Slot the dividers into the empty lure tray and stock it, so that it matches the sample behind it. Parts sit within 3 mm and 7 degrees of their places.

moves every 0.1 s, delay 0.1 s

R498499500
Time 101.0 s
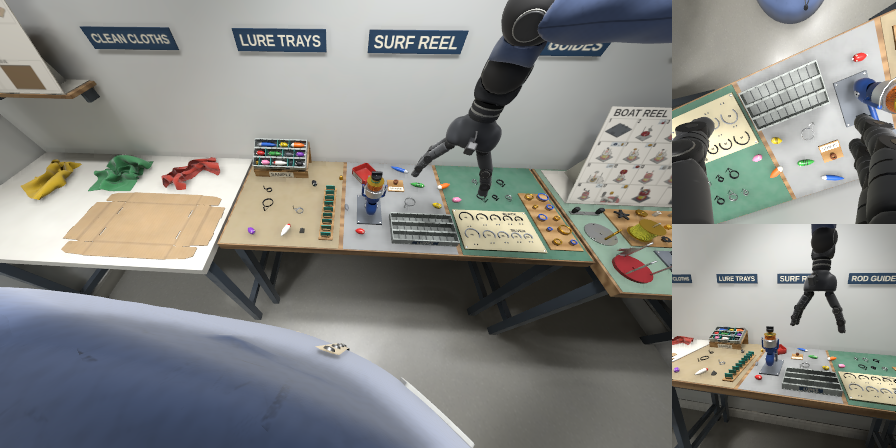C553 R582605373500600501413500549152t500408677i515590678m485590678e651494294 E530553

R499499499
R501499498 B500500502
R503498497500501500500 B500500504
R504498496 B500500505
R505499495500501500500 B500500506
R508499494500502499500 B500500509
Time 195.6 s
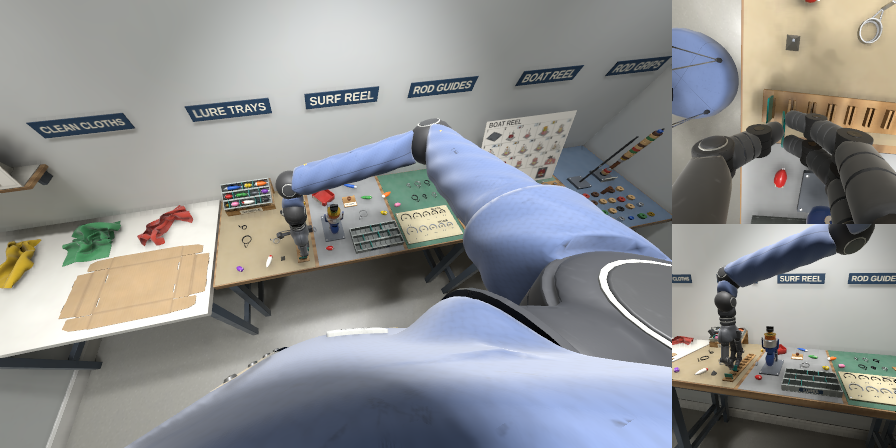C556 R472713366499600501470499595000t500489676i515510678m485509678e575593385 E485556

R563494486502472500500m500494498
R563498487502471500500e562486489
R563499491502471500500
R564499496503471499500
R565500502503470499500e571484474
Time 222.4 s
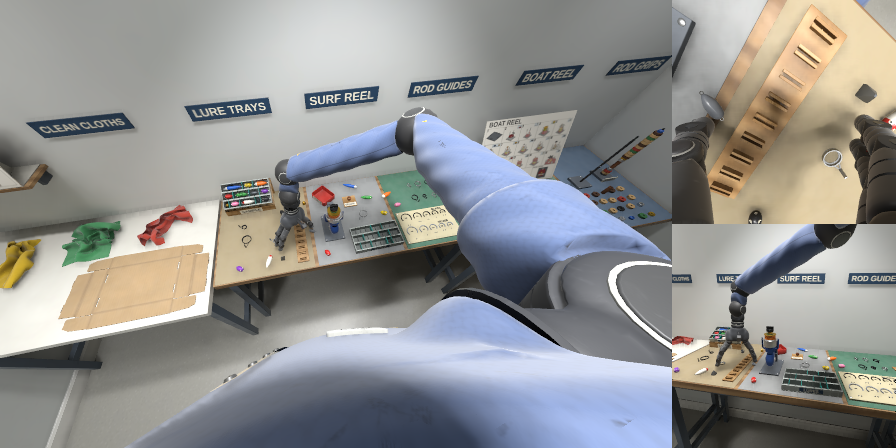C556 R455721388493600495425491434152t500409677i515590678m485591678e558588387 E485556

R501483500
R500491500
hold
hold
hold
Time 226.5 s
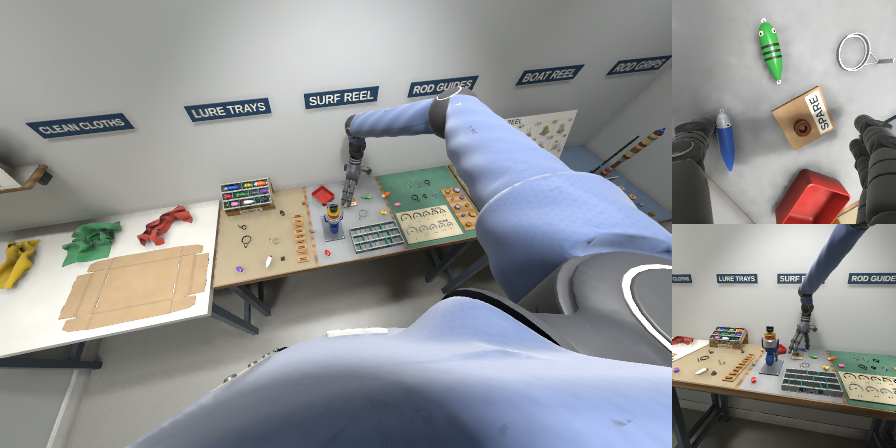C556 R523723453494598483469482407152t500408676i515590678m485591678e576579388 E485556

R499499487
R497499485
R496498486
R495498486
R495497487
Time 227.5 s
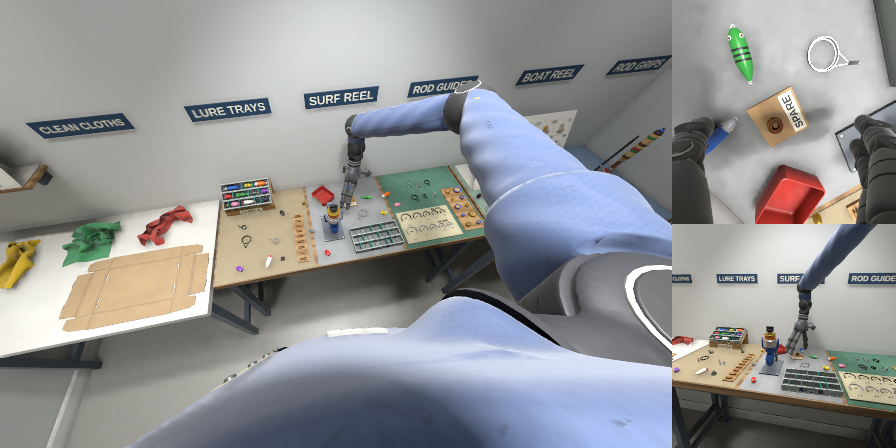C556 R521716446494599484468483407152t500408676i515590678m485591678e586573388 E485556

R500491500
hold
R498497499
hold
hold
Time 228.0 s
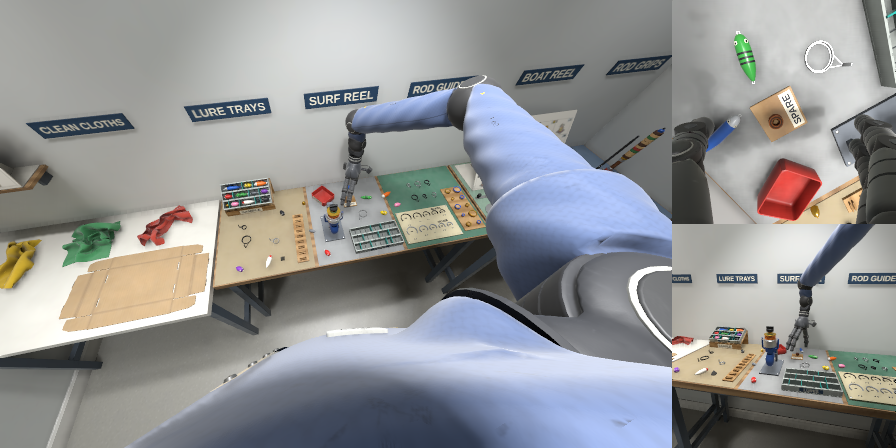C556 R521713446494598484469483407152t500408676i515590678m485591678e586572388 E485556

R500499498
hold
R500499498
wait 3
R500485498t500509500i500492500m500491500e499492502
R499471498501499500500t500513500i500488500m500488500e503481503
R493459499502494500500m500488500e502476503
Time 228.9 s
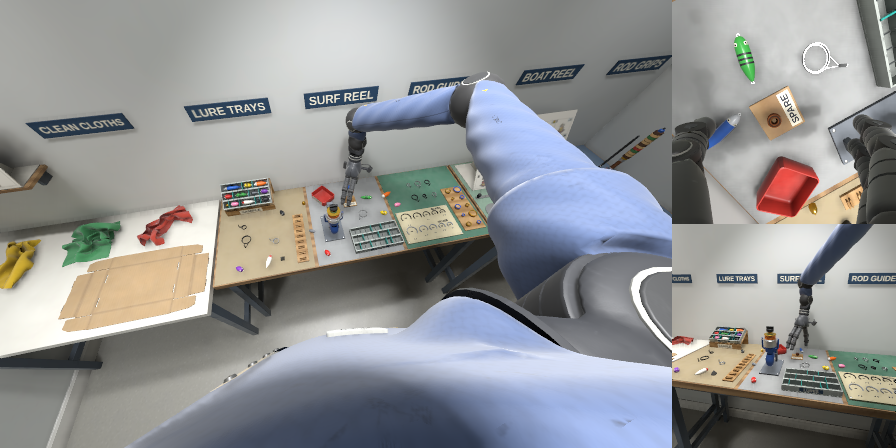C556 R521708445494599484469483406144t500416677i515583679m485583679e588568388 E485556

R484454497502489501500t500509500i500490499m500489500e496474505
R466461496502486501500t500507500i500490499m500489500
R449472495503485501500t500506500i500489500m500489500
R439485493503484500500t500506500i500489500m500489500
R435492493503484500500t500506500i500488500m500489500
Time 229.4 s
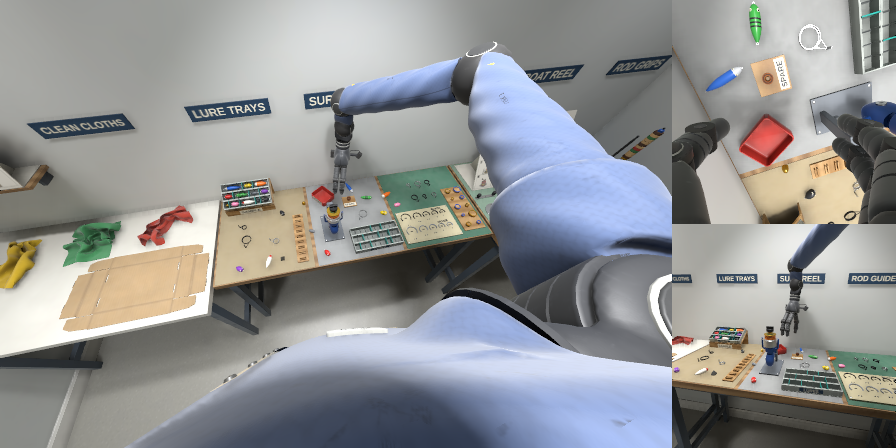C556 R500691444496599488495488401117t500428677i515567678m485567678e578557391 E485556

R436498493503485500500t500507500i500489500m500489500
R438502492504485501500t500508500i500488500m500489500e446502504
R440511492504484501500t500509500i500488500m500488500
R445521493504485500500t500509500i500488498m500488498
R458535494505486500500t500509500i500488493m500488493
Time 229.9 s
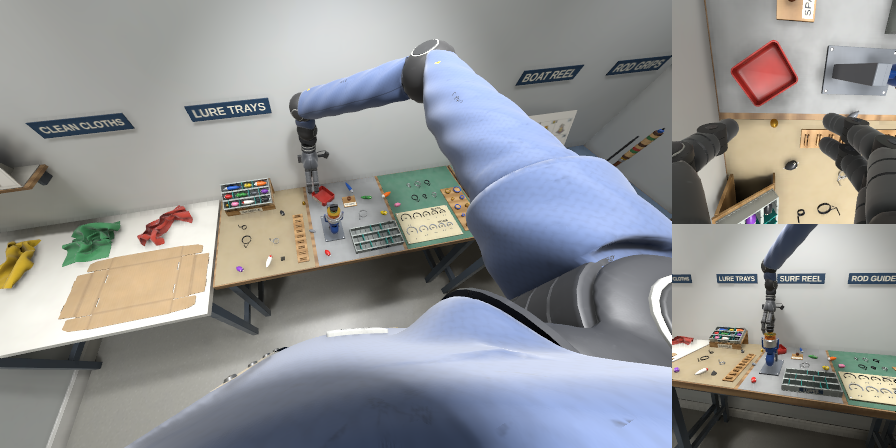C556 R468696441499600493524494403088t500439677i515550678m485550678e549559392 E485556

R471544496505486500500t500509500i500488487m500488487
R487544497504488500500t500509500i500488484m500488484
R496538498504491501500t500510497i500489488m500489488
R500529498503494501500t500512490i500490494m500490494
R501521498502496500500t500512485i500497498m500497498
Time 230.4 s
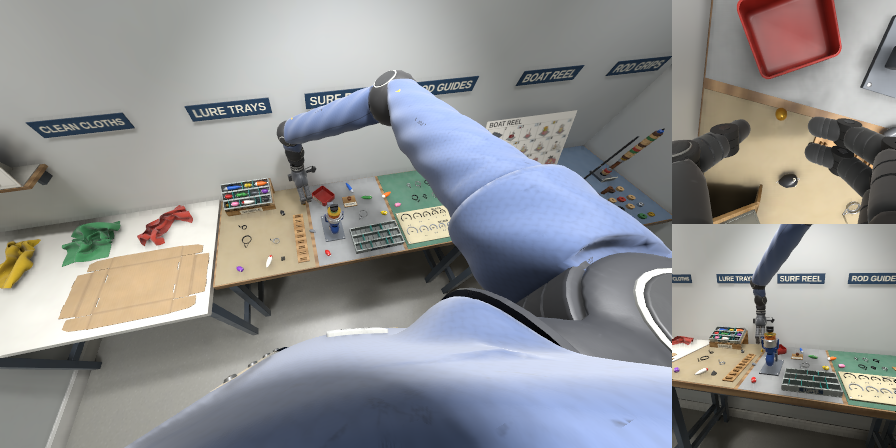C556 R461718440500600499543499410054t500454674i515531660m485531661e537572389 E485556

R500512499t500511485i500495500m500495500
R500505499t500510490i500497500m500497500
Rt500508496
Rt500507499
R500499499t500499503i500496499m500496499
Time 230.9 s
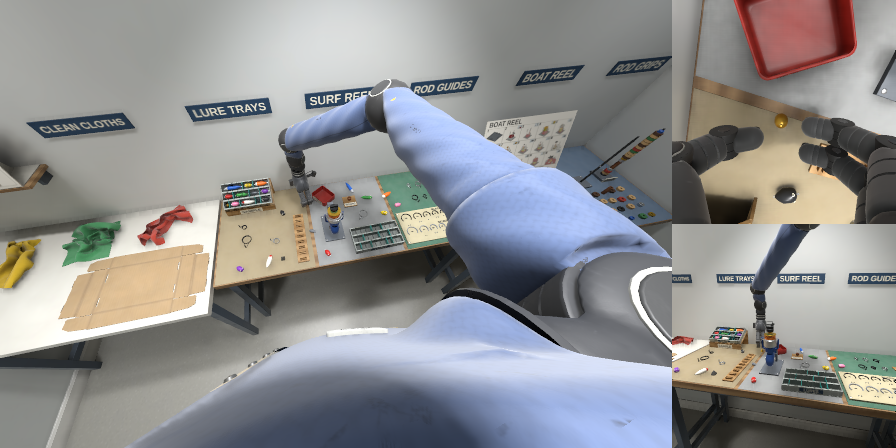C556 R461721440500600500544500410034t500470659i515527660m485527660e536574389 E485556

Rt500495501i500500499m500500499
R500500499t500504499i500496500m500496500
R501508501t500507498i500495500m500495500
R502517503t500503499i500496501m500496501
R502518502t500505499i500495500m500495500
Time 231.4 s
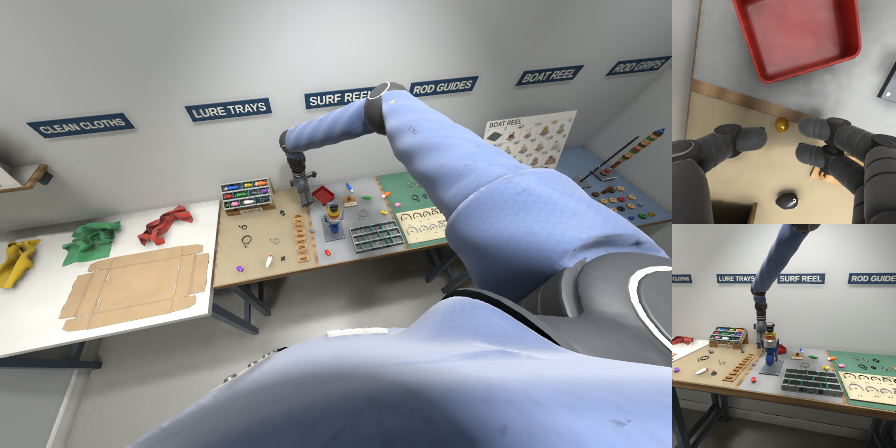C556 R461726441500600500544500410025t500473659i515521660m485521660e534578388 E485556

R501513501t500504500i500495500m500495500
R501508500i500495500m500495500
R501503499t500504500i500495500m500495500
R500500499t500504500i500495500m500495500
Rt500505500i500495500m500495500
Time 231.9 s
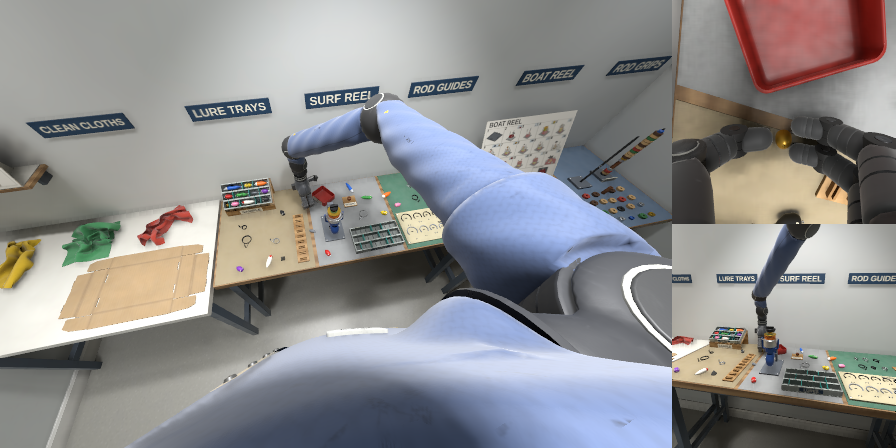C556 R462731442500600500544500410014t500478659i515515660m485515660e533581387 E485556

Rt500505500i500495500m500495500
Rt500505500i500495500m500495500
Rt500500499i500495500m500499499
Rt500503498i500499499m500496498
R500499499t500505496i500498498m500495496
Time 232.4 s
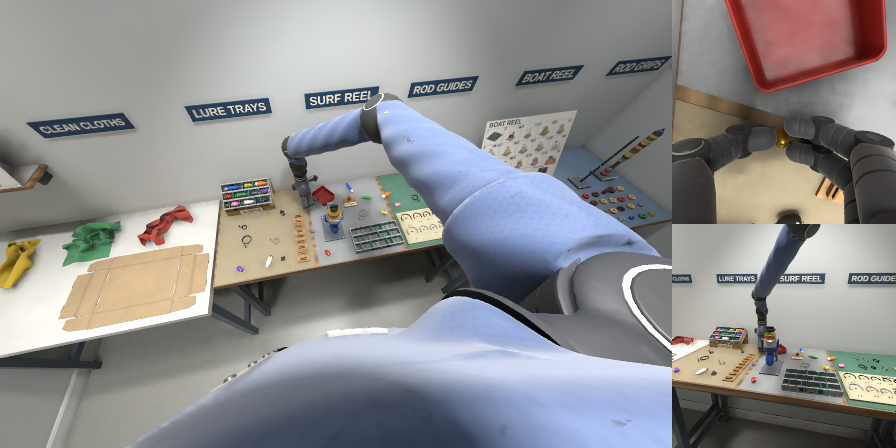C556 R462731442500600500544500410007t500481659i515508660m485513661e533581387 E485556

Rt500506497m500494497
R500497499t500507497i500497499m500493497
R500495499i500498499
R500493499m500492496
R500491499m500491495
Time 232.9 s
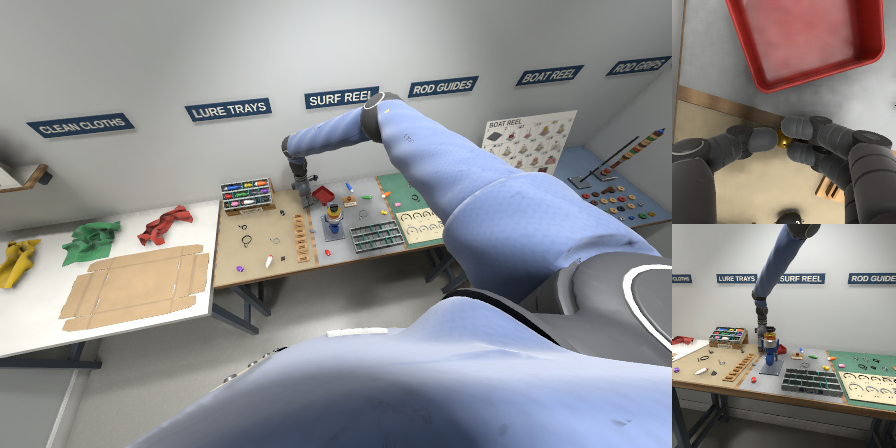C556 R462729442500600500544500410005t500482659i515506658m485514662e533580387 E485556

R500484498e499490502
R501478498
R511472502500499500500
R525471505500498500500
R543478509500497500500
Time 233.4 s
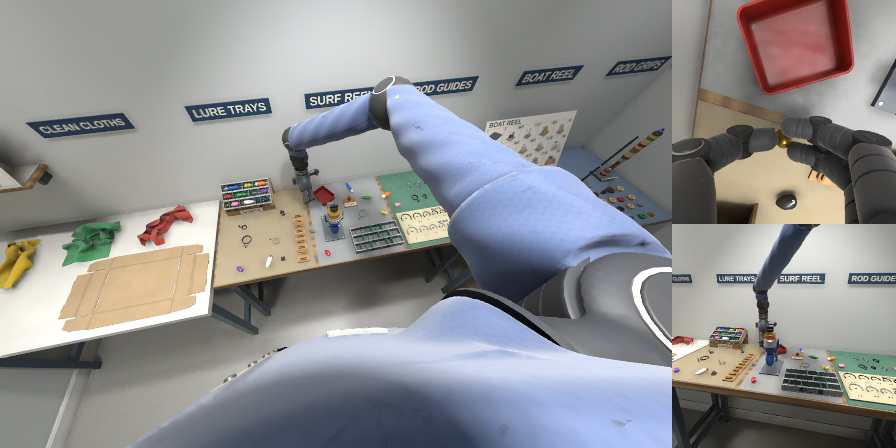C556 R468718443500600501545501411005t500482659i515506658m485514662e542570390 E485556

R556486511499496500500
R563493510499496500500
R564497505500496500500e546490501
R563499495500496500500
R562498486500496500500
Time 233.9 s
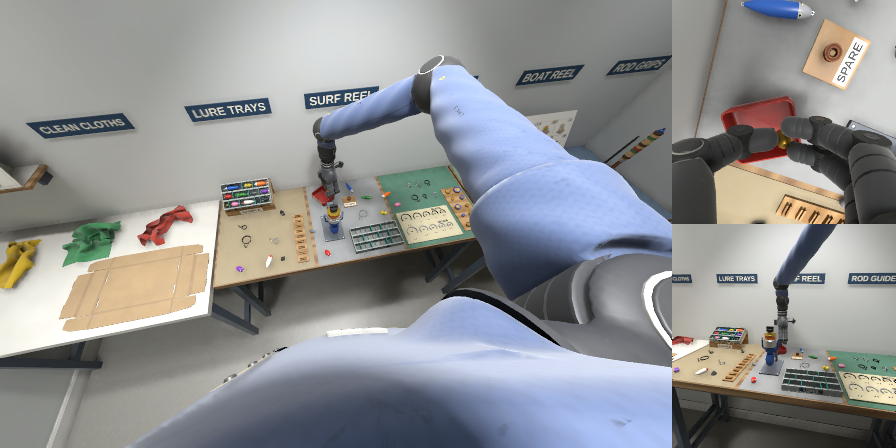C556 R500715446500600501552501415005t500482659i515506658m485514662e569562392 E485556

R558498473500496499500
R554499463500496499500
R548498456500496500500t500505498m500490494e551489489
R542498451499496500500e548493487
R532499444499496500500e555512481
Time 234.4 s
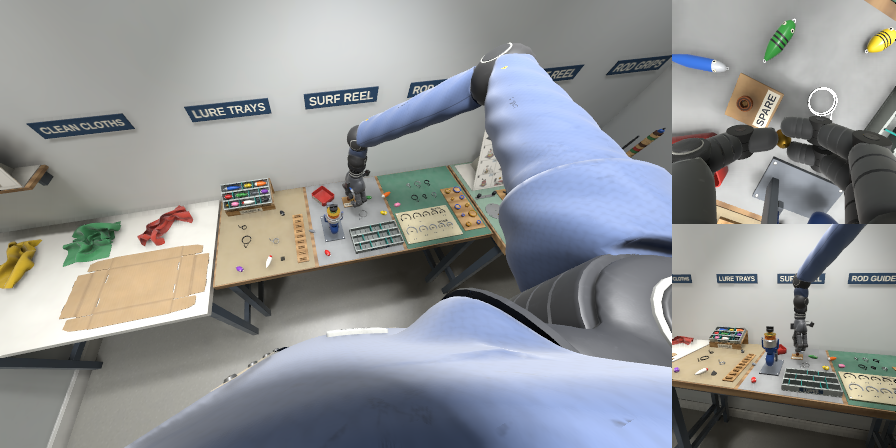C556 R528715427500600501558501419005t500482659i515506658m485514662e599556386 E485556

R523499440499496499500e555525477
R513499436499496499500e539518482
R501498437500496500500e519508490
R491501436499496500500e509507495
R488502440499497499500e500509499
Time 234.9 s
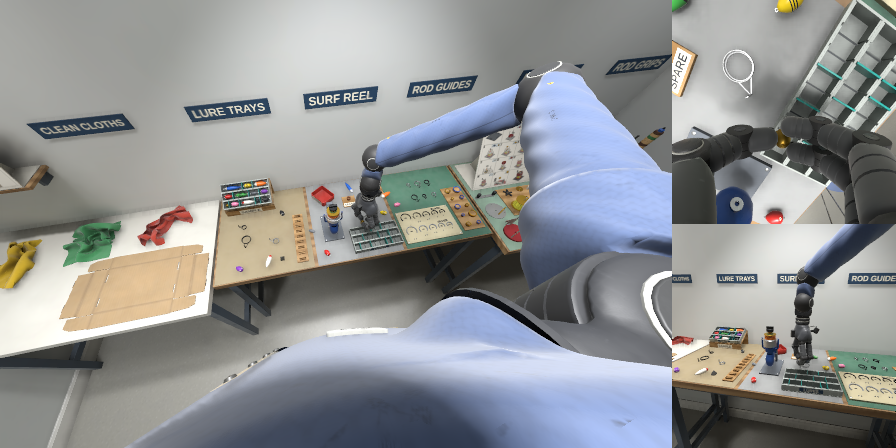C556 R533715393500600501564501423005t500482659i515506658m485514662e617563379 E485556

R489505451499497499500
R491509461499497500500
R494513474
R497515486
R498511494
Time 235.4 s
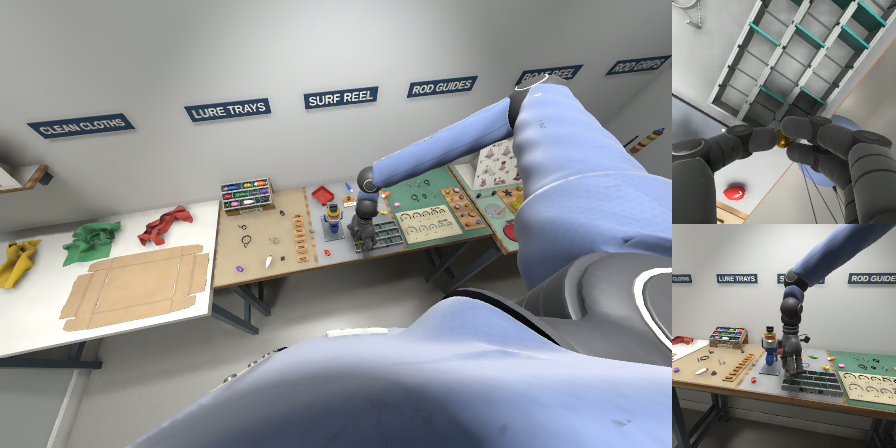C556 R530721375500600501567500426005t500482659i515506658m485514662e615569379 E485556

R498504497
hold
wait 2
R500499499
hold
hold
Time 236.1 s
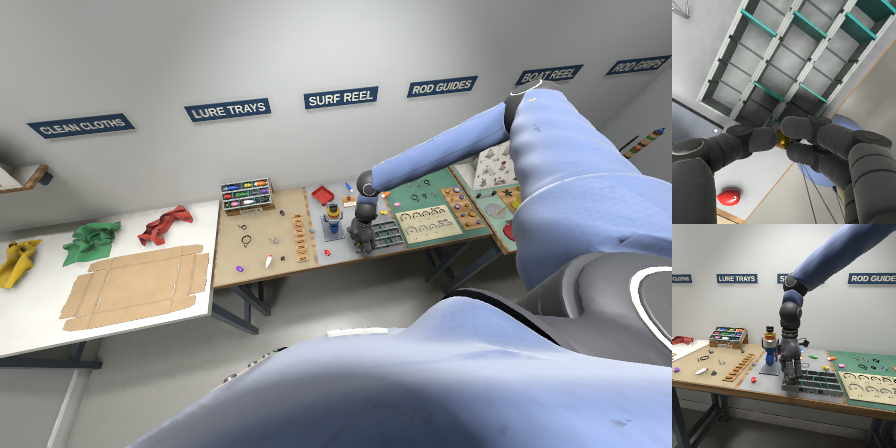C556 R529722375500600501567500426005t500482659i515506658m485514662e615570379 E485556

R499498500
hold
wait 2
R498499497
R496500496
R497500497499500500500
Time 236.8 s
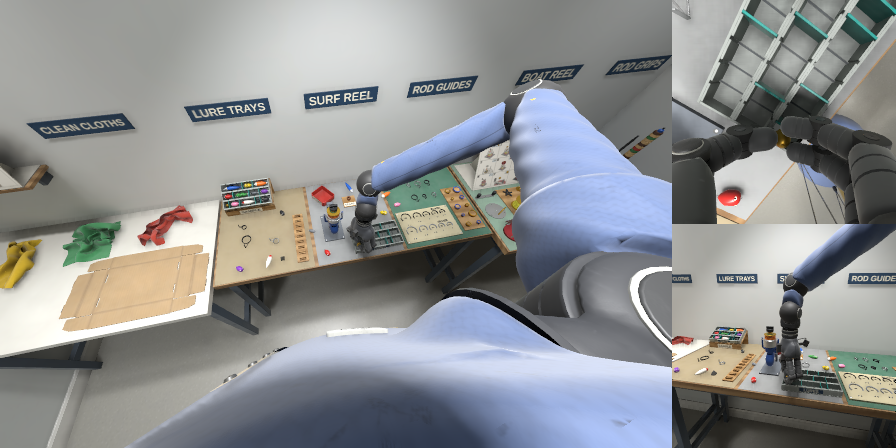C556 R529722375500600500567500426005t500482659i515506658m485514662e614571379 E485556

hold
R499502499
R499504499
R500503499
R500501499
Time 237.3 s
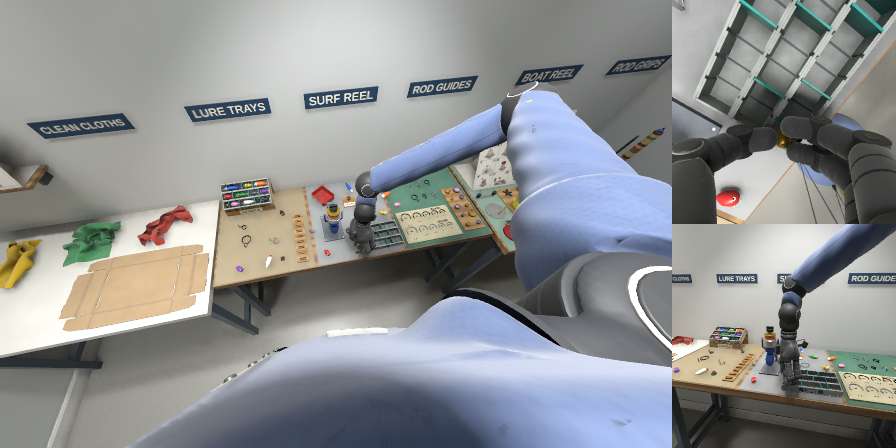C556 R528724374500600499567500426005t500482659i515506658m485514662e613572379 E485556

hold
R499499499
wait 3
Rt500504498m500492495
R500500499t500501500m500497499
Rt500499500i500501500m500501500
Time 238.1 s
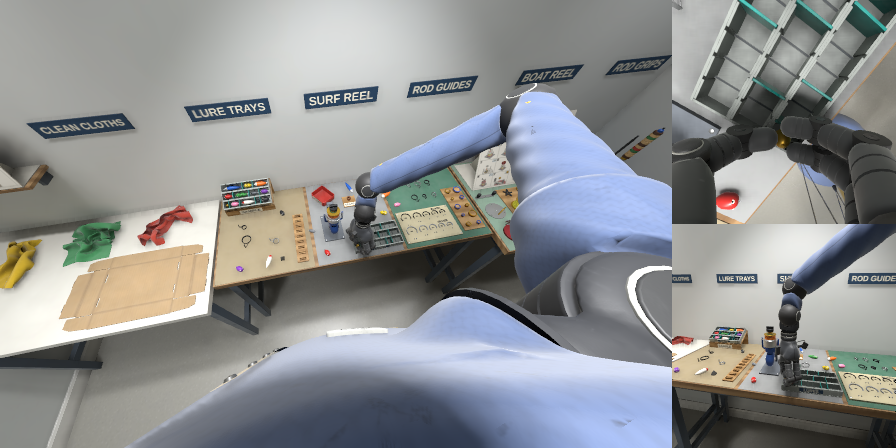C556 R528724374500600500567500426005t500482659i515506658m485514661e613572379 E485556

R499499499t500498500i500502500m500503500
Rt500496500i500504500m500504500
R499497499t500492500i500513501m500509500
R500486498t500488500i500519502m500513499e504490500
R499476494501498500500t500492499m500510499e507484500
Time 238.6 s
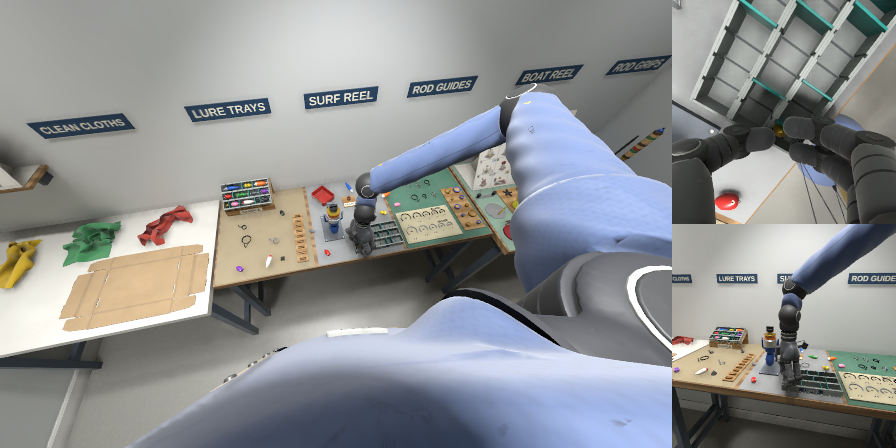C556 R528724374500600499567500426017t500476660i515513658m485519661e614571379 E485556

R497474478501488500500t500496500i500511501e504487500
R493480462500478499500t500500499e504506497
R477488458501472499500
R460496461501469499500
R446499471500468498500
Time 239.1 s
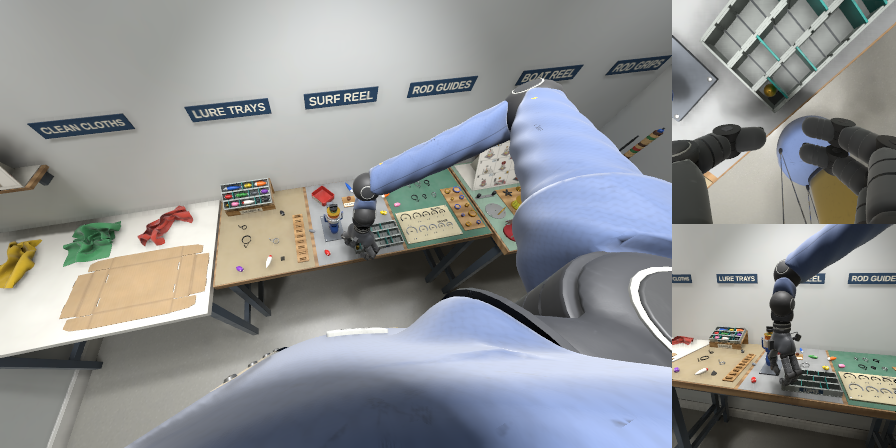C556 R521714360500600502588501453034t500471658i515527660m485527661e605572383 E485556

R439500481500468498500e428505522
R437499488501468499500
R438498490501468499500
R439498494500469498500
R438499499500468498500e429496505
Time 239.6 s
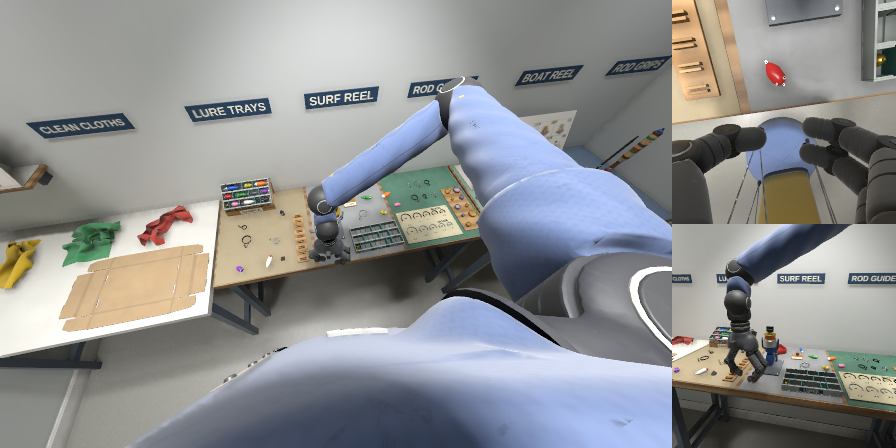C556 R490714351502600503599497512034t500471658i515527660m485528661e566574391 E485556

R439499504500468498500e435493502
R440499509500469498500e441492499
R442499513500470499500e445492496
R447501514501472499500
R457504512501477499500
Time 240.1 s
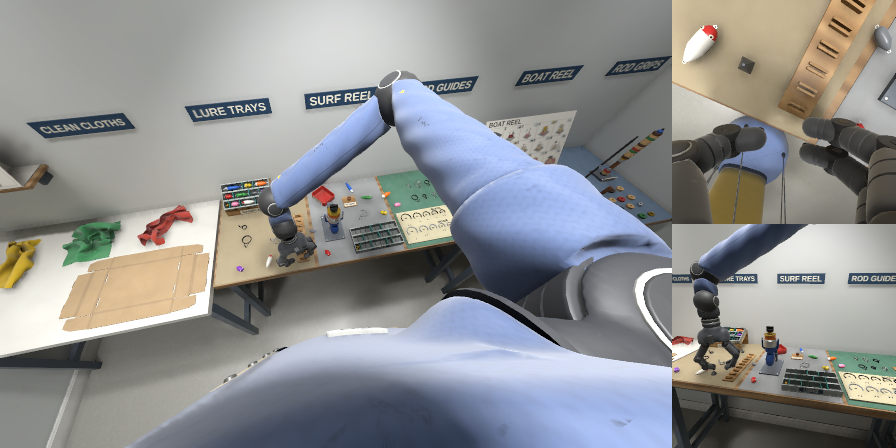C556 R458715356504600505575494566034t500471658i515527660m485528661e532569390 E485556

R466507509500481499500
R479512505500487500500
R488514502501492500500
R496510501501496500500
R498505499
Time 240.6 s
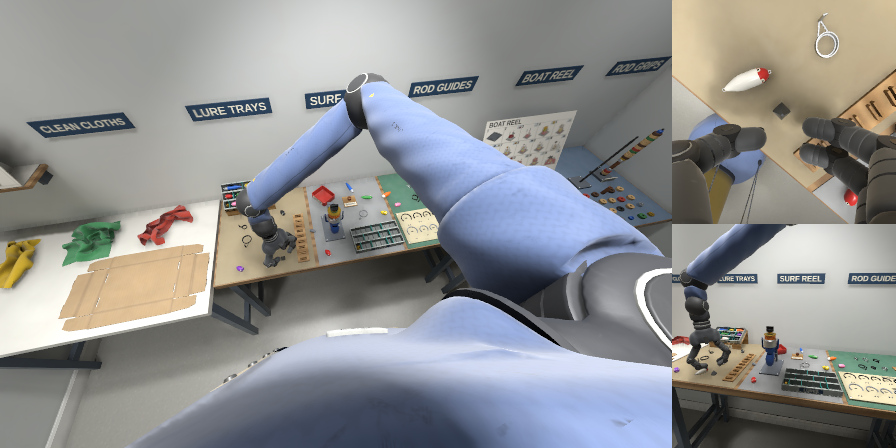C556 R445721360505600506555492583034t500471658i515527660m485528661e520571386 E485556

hold
hold
hold
R496509501t500507500i500495500m500494499
R494519502
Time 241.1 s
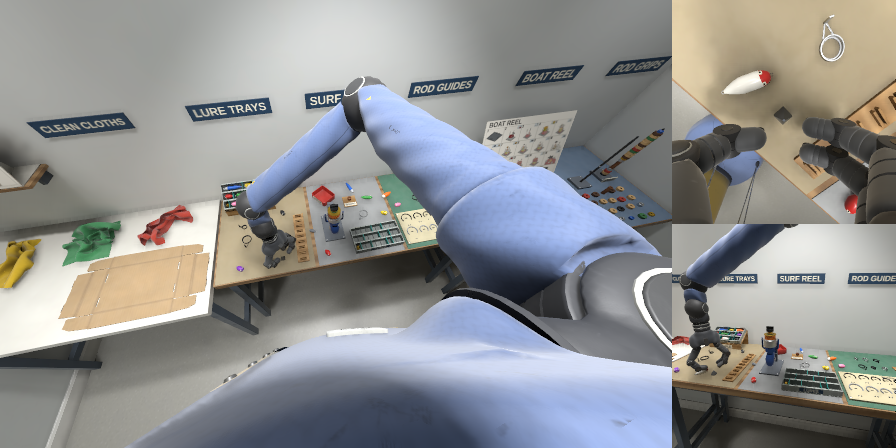C556 R444722360504600507554492584034t500471658i515527660m485527661e520573386 E485556

R495520500
R496514500t500503500i500495500m500495500
R498509499i500496500m500495500
R499504499t500502500i500496500
Rt500503500i500495500m500495500
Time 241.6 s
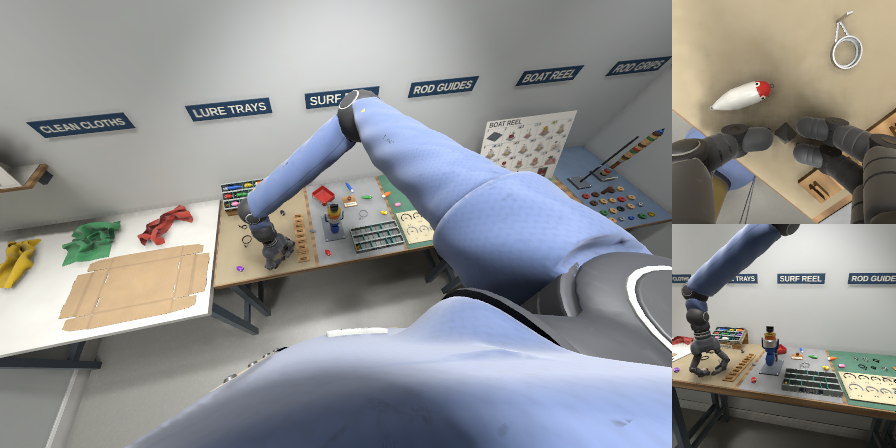C556 R443731361505600507554492583019t500478659i515520660m485519660e518579384 E485556

Rt500504500m500495500
Rt500504500i500496500m500495500
Rt500504500i500495500m500495500
Rt500504500m500495500
Rt500499500i500495500m500501500
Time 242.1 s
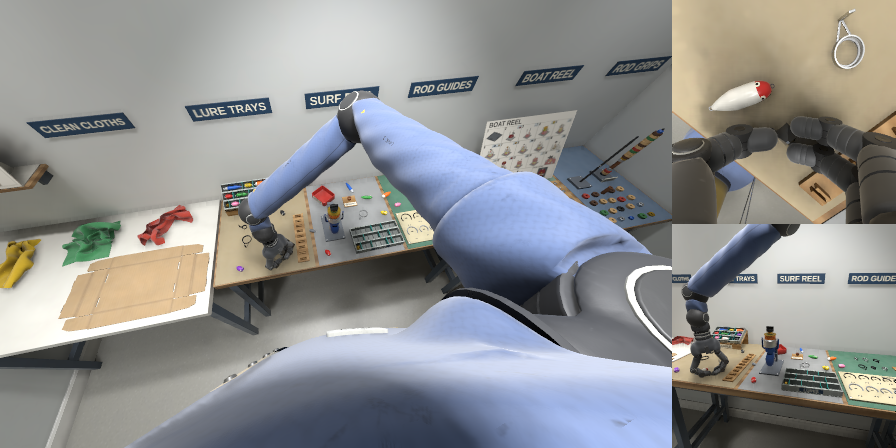C556 R442731361505600507554492584009t500482659i515515660m485513660e518579384 E485556

Rt500501498i500499499m500499499
Rt500504497i500497498m500496498
R500498499t500506497m500495498
R500496499i500497498m500496498
R500494499t500507497i500496498m500494497
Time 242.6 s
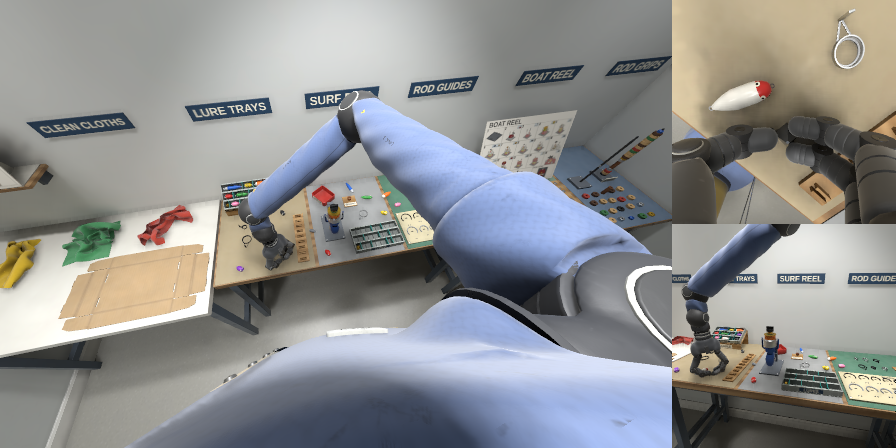C556 R443731361505600507554492584008t500482659i515514660m485513660e518578384 E485556

R499491499
R499485499
R501479499500501500500
R508473497500505500500t500507496
R519472494500509500500i500495498
